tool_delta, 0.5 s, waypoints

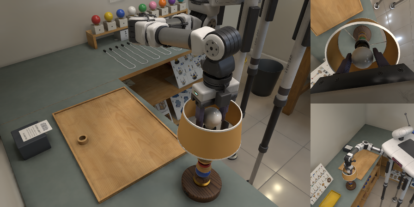R 143 452 503, 0 100 -1, 92 0 40, 62. Base. Camera 762, -2 61 79, 100 3 0

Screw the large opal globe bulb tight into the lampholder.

R500500500500500500484 B499500500
